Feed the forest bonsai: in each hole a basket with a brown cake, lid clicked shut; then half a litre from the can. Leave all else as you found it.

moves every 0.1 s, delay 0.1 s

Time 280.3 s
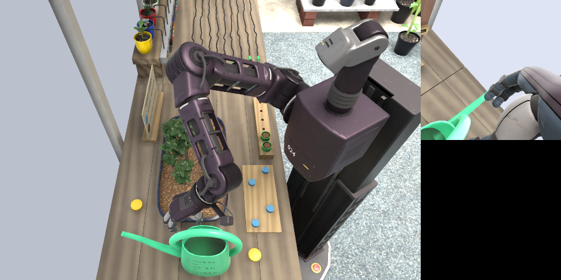C553 R480689332503600500401503483048t513509605i520570606m505570605r491534555l482533550e485615396

R476507519500514501500e504492505
R475509517500517501500e500500501
R476510513500518501500
R477512510501518501500
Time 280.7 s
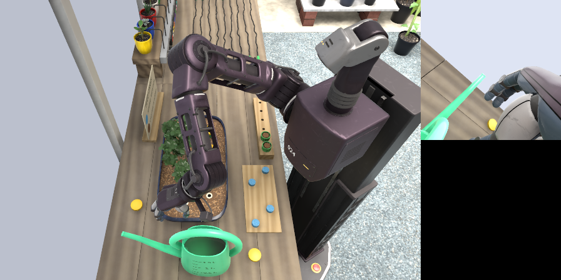C553 R469692339502600499400502506048t513509605i520570606m505570605r491534555l482533550e486614397

R477515510501519500500
R474518513501519500500
R472521518501518501500
R471524524500517501500
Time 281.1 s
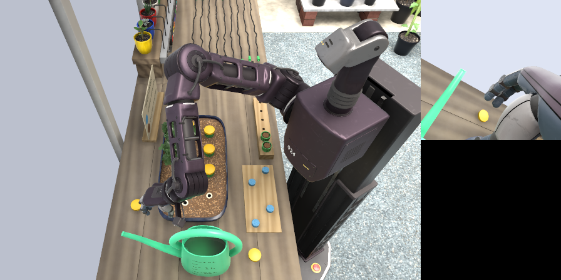C553 R458700344502600500405502532048t513509605i520570606m505570605r491534555l482533550e482621395

R471526529500516501500e489518507
R472528532500514501500e490517509
R474529533500513501500e489520512
R477531532500511501500e487526516
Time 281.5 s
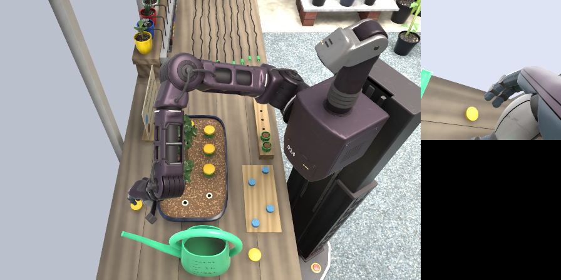C553 R445711356501600499414501551048t513509605i520570606m505570605r491534555l482533550e478628399

R478533532501510500500e488528514
R480537530501509500500e490529510
R482539527500509501500
R484542523500508501500e492537508
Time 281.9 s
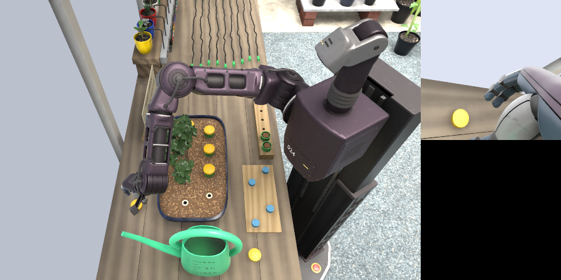C553 R437724367501600500420501561048t513509605i520570606m505570605r491534555l482533550e473640404

R486543520500507501500e494539508
R490542515500506501500e496539503
R493536510500504501500
R497526505500503501500
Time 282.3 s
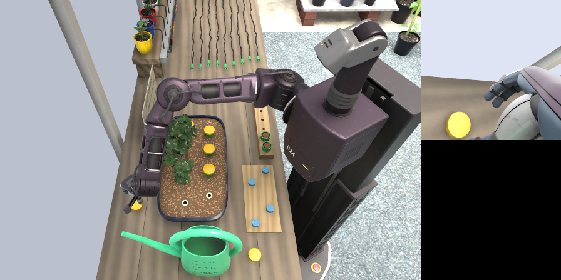C553 R432741375500600500427500568048t513509605i520570606m505570605r491534555l482533550e471655405

R499518503e500522503
R500509501500501500500e500515504
Re500507503
hold
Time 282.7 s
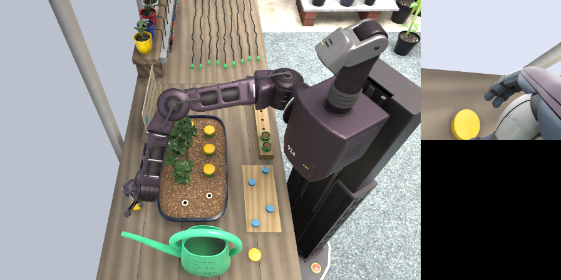C553 R430748376500600500428500570048t513509605i520570606m505570605r491534555l482533550e472661406

hold
hold
hold
R500508500
R498517500
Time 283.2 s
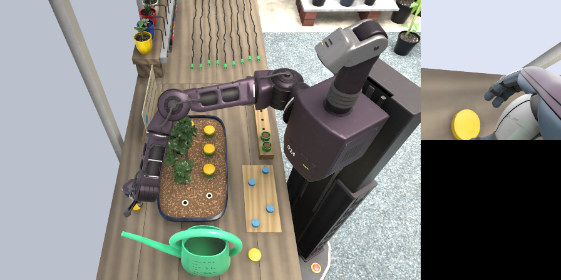C553 R430749376500600500428500570048t513509605i520570606m505570605r491534555l482533550e472662406

R498522500e503524499
R499520500
R500517501500500501500
R501512500
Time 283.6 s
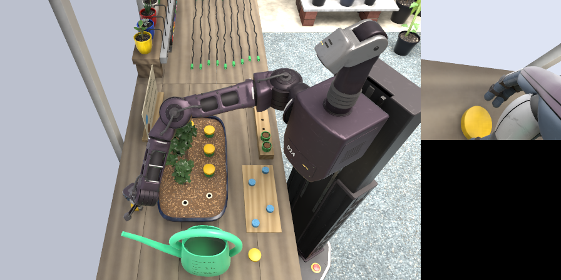C553 R429757376500600500428500570048t513509605i520570606m505570605r491534555l482533550e473670405

hold
R501501499
hold
Rt500504500i500496500m500495500
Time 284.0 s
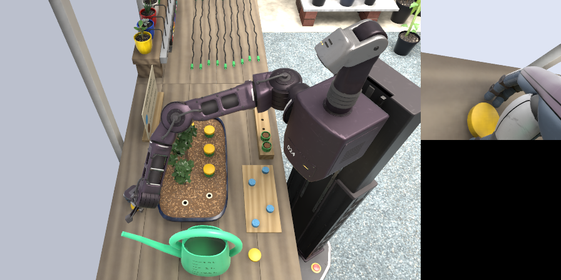C553 R429759376500600500428500570048t513509605i520570606m505570605r491534555l482533550e473671404

hold
Rt500504500i500496500m500495500
Rt500504500i500494500m500495500
Rt500504500i500494500m500494500
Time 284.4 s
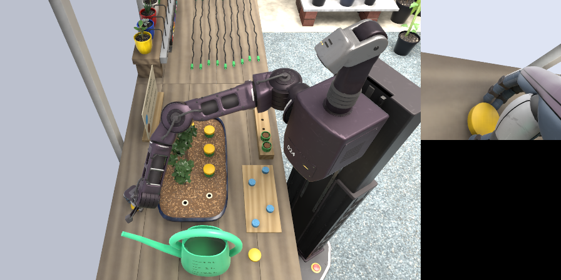C553 R429759376500600500428500570039t513513605i520565606m505564606r491534555l482533550e473671404

Rt500501500i500494500m500497500
Rt500499500i499493500m500500499
Rt500505499i499497499m500497499
Rt500512498i499496498m500494498r500500498l500500498
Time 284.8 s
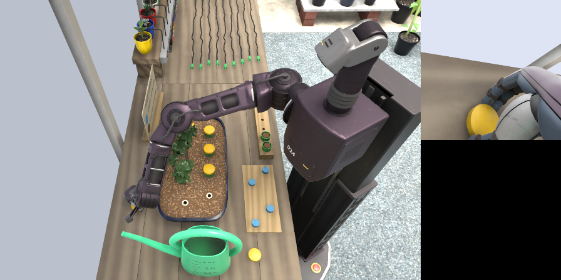C553 R429759376500600500428500570037t513511605i520560606m505562605r491534555l482533550e473671404

Rt501516497i499496498m500493498l501500498
Rt501513498r500500497
Ri500494499l501501498
Rr500500498l501500498
Rt500513498r500500498
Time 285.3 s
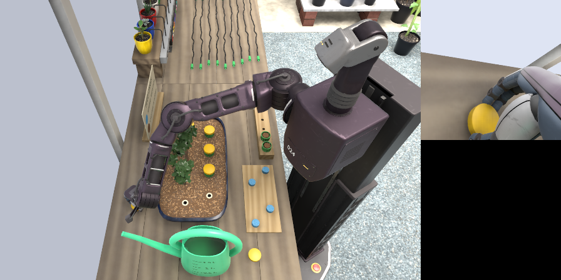C553 R429759376500600500428500570035t513514604i520560605m505562605r492534552l483533547e473671404

Ri499494499m500493498r500500498l500500498
R501498500t500514498r500500498l500500498
R502488500500498500500r500500498
R503476500500495500500t500515498i499493499m500492498r500501498l500500498
R507460500500488500500r500501498
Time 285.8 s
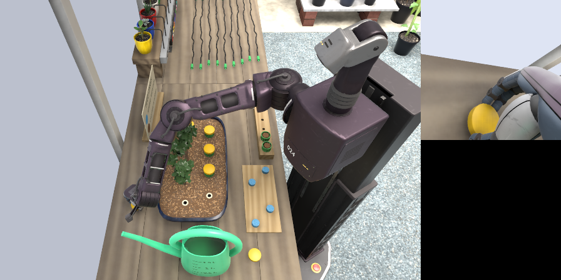C553 R430753376500600500425500566035t513514605i520560605m505562605r492534549l482533544e472667407

R512450501500481500500t501515497l500501499
R518445503500474500500t501517497r500501499l500501499
R523445503500471500500t501518496i499492498m499491497e503452539
R526447503500470500500l500501499e508455541
